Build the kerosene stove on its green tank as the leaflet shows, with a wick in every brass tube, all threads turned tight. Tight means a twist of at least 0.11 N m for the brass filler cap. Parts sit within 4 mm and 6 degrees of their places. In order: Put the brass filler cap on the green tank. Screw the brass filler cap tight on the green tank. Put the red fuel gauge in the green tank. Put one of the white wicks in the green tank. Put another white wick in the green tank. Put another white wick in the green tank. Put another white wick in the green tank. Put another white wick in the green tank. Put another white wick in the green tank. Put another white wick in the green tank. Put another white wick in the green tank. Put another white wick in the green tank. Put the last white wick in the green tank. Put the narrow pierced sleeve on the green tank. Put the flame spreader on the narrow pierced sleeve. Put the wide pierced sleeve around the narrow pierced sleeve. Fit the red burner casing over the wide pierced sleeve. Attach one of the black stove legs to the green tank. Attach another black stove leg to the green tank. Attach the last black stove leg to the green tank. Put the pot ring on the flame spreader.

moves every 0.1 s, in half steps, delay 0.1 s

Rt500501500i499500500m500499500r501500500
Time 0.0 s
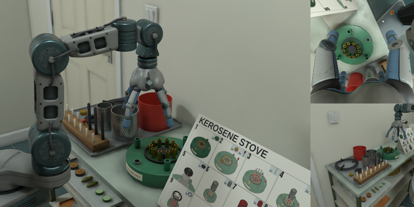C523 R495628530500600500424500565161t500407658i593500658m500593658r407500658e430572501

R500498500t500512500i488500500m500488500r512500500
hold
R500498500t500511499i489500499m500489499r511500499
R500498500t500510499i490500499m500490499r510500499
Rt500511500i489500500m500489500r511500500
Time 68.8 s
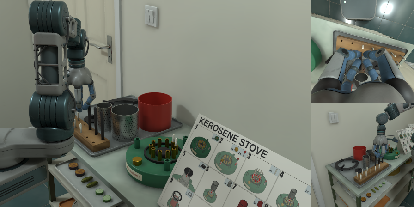C523 R430650589500600500488500599017t500482657i517500657m500518658r483500658e427553523

hold
R503500499
hold
hold
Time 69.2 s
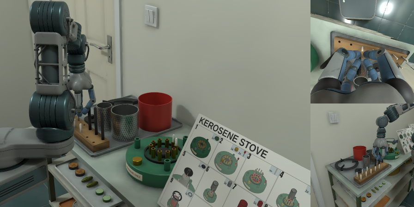C523 R430653589500600500488500599017t500482657i517500657m500518658r483500658e427553525

R500500500
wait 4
R500518500
R500536500
R500548500e503512521
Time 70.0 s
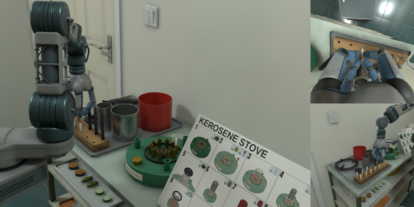C523 R430656589500600500489500599017t500482657i517500657m500518658r483500658e427553526

R500550500
R498544499500498500500
R499534502
R500518500
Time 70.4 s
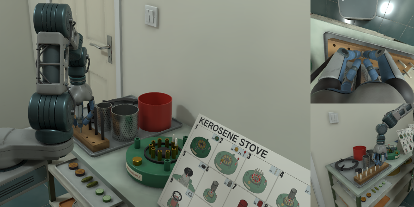C523 R430666589500600500488500599017t500482657i517500657m500518658r483500658e427556533

R501504498
hold
hold
Rt500505500i495500500m500494500r505500500
hold
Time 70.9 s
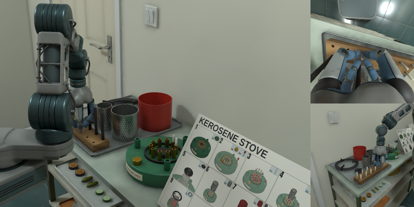C523 R430667589500600500488500599017t500482657i517500657m500518658r483500658e427556533

Rt500505500i495500500m500494500r505500500
Rt500505500i495500500m500494500r505500500
Rt500505500i495500500m500494499r505500500
Rt500501500i499500500m500497499r502500500
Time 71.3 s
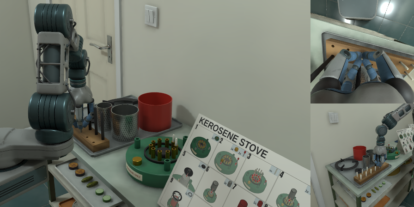C523 R430667589500600500488500599005t500488658i512500658m500512659r487500658e427556533

Rt500504497i493500496m500492495r507500496
Rt500508495i488500492m500486492r513500492
Rt500511494i484500490m500483490r516500490
hold
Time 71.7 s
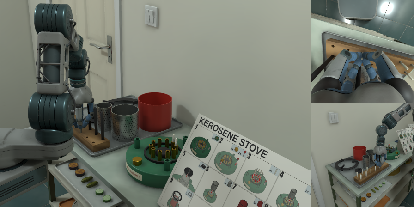C523 R430667589500600500488500599004t500489657i511500658m500511658r489500658e427556533

hold
Rt500509495
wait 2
R500474500
R501444498
R504416493
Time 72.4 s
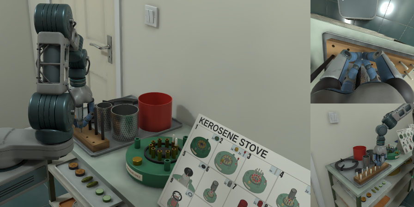C523 R430663589500600500488500599003t500489657i511500657m500511658r489500657e427555529

R513404484
R529406466500498500500
R544418448500494500500
R559442429498490499500
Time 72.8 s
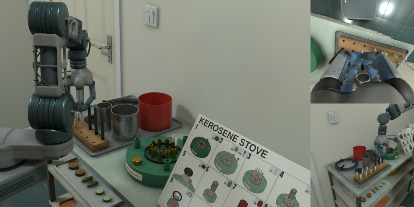C523 R434644584500600501486499599003t500489657i511500657m500511658r489500657e427552514

R568468418497488501500
R573486414497488501500
R576494413498490499500
R578496417498490499500
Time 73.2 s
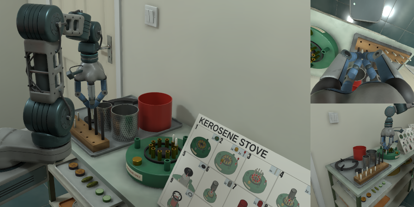C523 R449637566500600500478500598003t500489657i511500657m500511658r489500657e425552500

R584496423500488500500
R591496431500488500500
R595496438498488499500
R600496446498488499500
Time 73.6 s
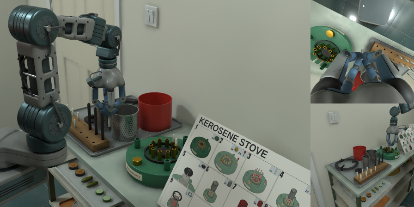C523 R468636550499600501470499595003t500489657i511500657m500511658r489500657e425552497

R604498454499490497500
R609498461499490497500e553510518
R611496470499490497500
R612496475499488497500
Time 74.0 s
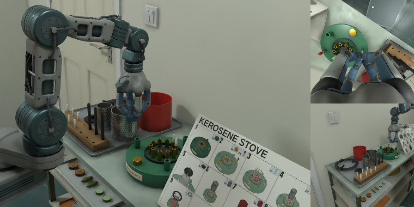C523 R487636542499600500463499593003t500489657i511500657m500511658r489500657e432553499

R611498477498488499500
R606504481498490499500
R595514483501490498500
R561532490
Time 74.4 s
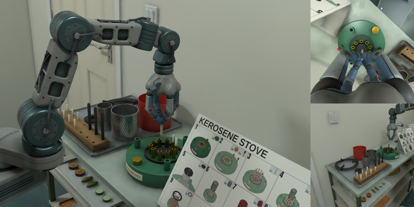C523 R510635536499600500456500590003t500489657i511500657m500511658r489500657e447558505

R525542498
R505530503
hold
hold
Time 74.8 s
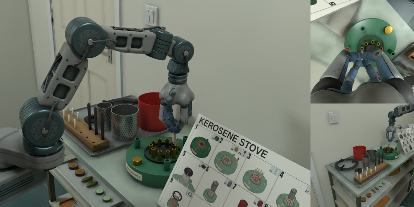C523 R519642534499600500453499588003t500489657i511500657m500511658r489500657e454561506

hold
hold
hold
hold
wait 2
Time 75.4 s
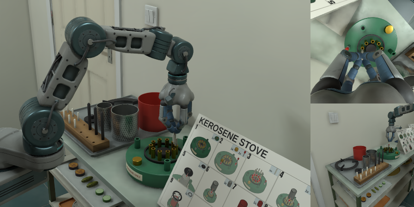C523 R519642534500600500453500588003t500489657i511500657m500511658r489500657e454561506

R499516502
R499532502
R499542502
R500542500
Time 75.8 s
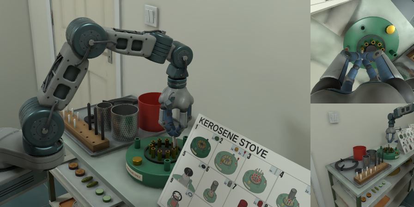C523 R518648535500600500453500588003t500489657i511500657m500511658r489500657e455562507

R500542500
R500538500
R500524500
R500508500
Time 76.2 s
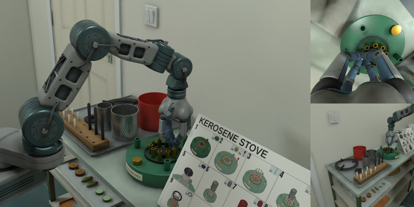C523 R518655535499600500453500588003t500489657i511500657m500511658r489500657e457563508

Ri486500492
hold
Rt500507496i489500494m500488493r511500494
Rt500502499i496500498m500496498r504500498
Rt500499500i501500500m500501500r499500500
Rt500497500i503500500m500503500r497500500
Rt500495500i505500500m500505500r495500500
